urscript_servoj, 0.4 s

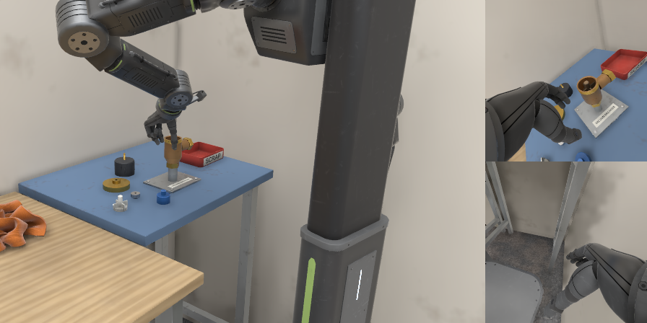R joints -19 10 -3 29 -31 30 58, 106 -242 635, -7 36 -93, 98 -15 -13, 81, tips 13 -10 103, 18 89 104, 3 90 105, -11 90 102, -24 88 86. L joints 65 51 -120 124 0 -61 118, 379 142 966, 1 -21 -98, -100 -5 0, 47, tips 12 -9 105, 20 -69 106, 6 -69 105, -8 -34 54, -18 -32 49. Torso joints 932. Base. Camera -701 929 1402, 67 -66 -34, -69 -72 6
servoj([-0.3289, 0.1761, -0.0604, 0.4999, -0.5491, 0.5152, 1.0207]) # right
rq_move(0) # right
set_thumb([0.013, -0.010, 0.103]) # right
set_index([0.018, 0.089, 0.104]) # right
set_middle([0.003, 0.090, 0.105]) # right
set_ring([-0.011, 0.090, 0.102]) # right
set_little([-0.024, 0.088, 0.086]) # right
servoj([1.1347, 0.8942, -2.0959, 2.1647, 0.0021, -1.0594, 2.0627]) # left
rq_move(105) # left
set_thumb([0.012, -0.009, 0.105]) # left
set_index([0.020, -0.069, 0.106]) # left
set_middle([0.006, -0.069, 0.105]) # left
set_ring([-0.008, -0.034, 0.054]) # left
set_little([-0.018, -0.032, 0.049]) # left
set_torso([0.932])
set_base([0.000, 0.000, 0.0000])

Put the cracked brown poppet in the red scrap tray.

servoj([-0.3323, 0.1767, -0.0617, 0.5072, -0.5497, 0.5115, 1.0233]) # right
servoj([1.2576, 0.7093, -2.0170, 2.0925, 0.2676, -1.1342, 1.9541]) # left
set_index([0.020, -0.070, 0.106]) # left
set_ring([-0.008, -0.033, 0.055]) # left
set_little([-0.017, -0.032, 0.049]) # left
set_base([0.000, 0.000, 0.0001])
